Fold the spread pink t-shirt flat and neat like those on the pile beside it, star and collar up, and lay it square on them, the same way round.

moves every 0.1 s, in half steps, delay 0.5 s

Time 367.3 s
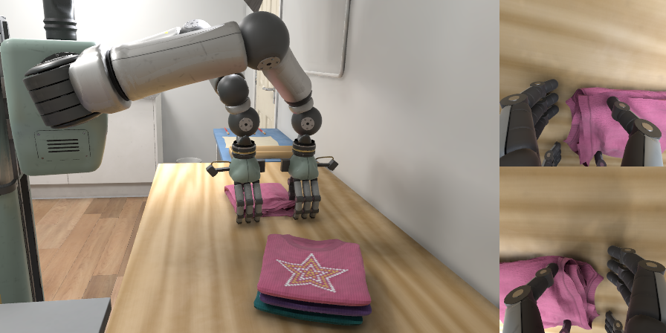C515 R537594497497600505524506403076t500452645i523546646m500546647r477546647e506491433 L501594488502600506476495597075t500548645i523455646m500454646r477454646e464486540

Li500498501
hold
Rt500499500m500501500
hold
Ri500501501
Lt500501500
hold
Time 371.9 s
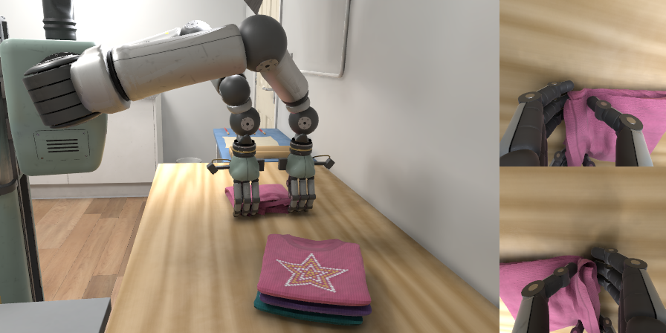C515 R535595503497600506524506403014t500487641i523519645m500519645r477520645e506492437 L499595494499600506476494597015t500512641i523481645m500479646r477481645e463486544

R496506502t500505499i500497500m500495499r500495499 L497506505t500494499i500502500m500507499r500505499
R496506502t500505499 L497506505i500502500
R496506502t500505499i500498500m500494499 L496506507m500507498
R498506503t500505499r500496500 L496506507t500494498i500502499m500508498r500505499
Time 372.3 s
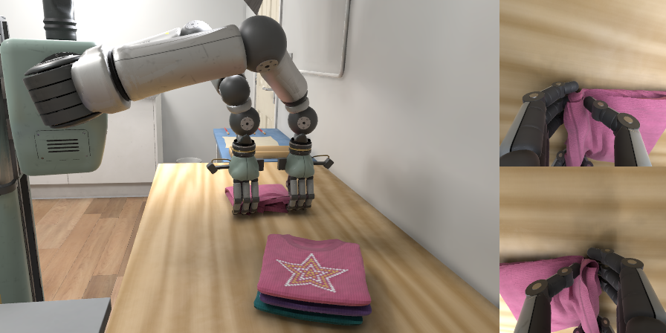C515 R535595504497600505524506403008t500490640i523515645m500516645r477517645e506492438 L499595495499600506477494597010t500509641i523485645m500481646r477483645e463486545

R497506505i500498499m500493498r500495499 L496506507i500503499
Rt500505499 L496506507
R497506505t500505499i500498500m500492498r500495499 L496506507i500502500m500509498
R496506507 L496506507r500505499
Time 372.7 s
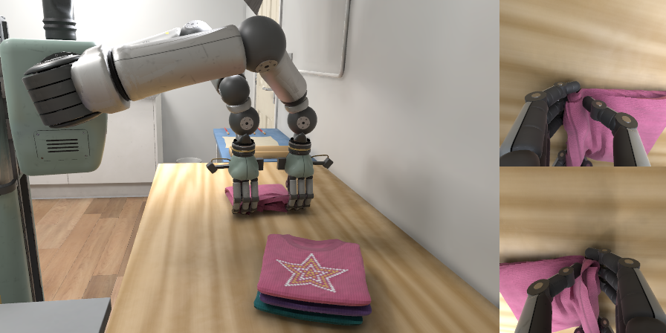C515 R535595504497600505524506403006t500492640i523512645m500516646r477515645e505493439 L499595495499600506477494597008t500508641i523487645m500482646r477485645e463486545

Rt500505498r500494499 L496506507
Rt500506498i500499500m500491498
R496504502i500499500 L497506505
Rr500494498 Lr500505499
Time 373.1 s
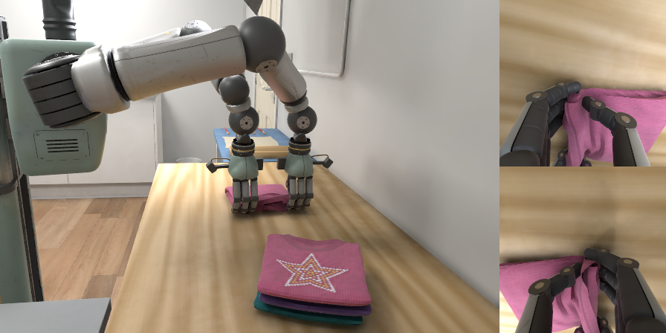C515 R535595505497600505524506403005t500493641i523510644m500516646r477515645e505493440 L499595496499600505477495597007t500507641i523489644m500482646r477485645e463486546

R496506502i500498500m500490497
Rr500493498
Rt500506498 Lt500494498
hold
Rt500507498 Lr500505498
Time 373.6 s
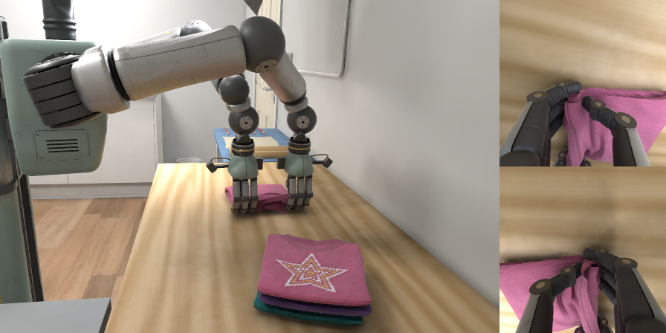C515 R535595505497600505524506403005t500494641i523508644m500517647r477514646e505493440 L499595496499600505477495597007t500507641i523489644m500482646r477486646e463486547

Li500502499m500509497r500506498
Rm500489497
Rt500507497 Li500502500
Ri500499500r500493498
hold
Lm500510497
Ri500499499 Le506522509
Le508534517
R496504502 L498504503t500494498e507532514
R497494501501500498500 L496496502502498497500e502508504
R497486498502500497500 L496486500504498493500e498488492
R497478498503500495500 L495478497507500493500i500502499e496480488
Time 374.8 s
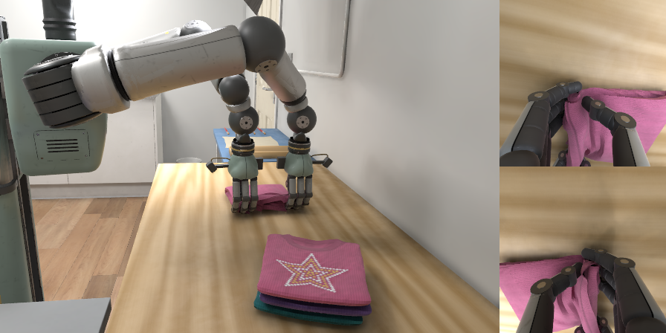C515 R535595505497600505524506403005t500494642i523507644m500517647r477514646e505492440 L499595496500600505477495597006t500506641i523490645m500482646r477486645e463487547

R497474498505500496500 L496474495505500492500t500493497e496480488
R498472496505500496500t500508496 L498474496504500493500r500505499
R498472496504498498500 L498474496505500492500
R499474494505500496500 L497476493508500488500
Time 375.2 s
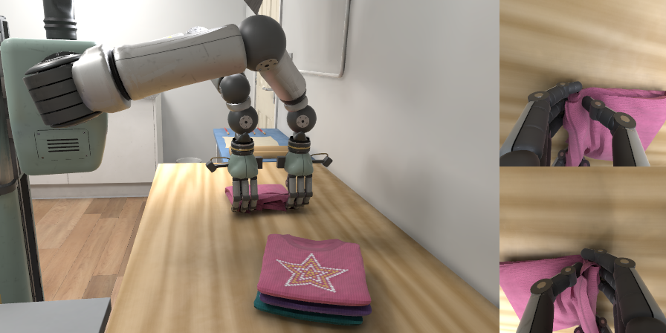C515 R535594505498600506524506403005t500494642i523507644m500516647r477513646e505491438 L499593496502600507476494597006t500507642i523490645m500483646r477487645e463488549

R499472494507500497500 L497474493512502484500m500510497
R499472494508500498500 L498472492514504483500t500492497e489462462
R500472493508502498500 L498470492512504481500e483452456
R500472493509502497500 L497472493512504481500e484462459
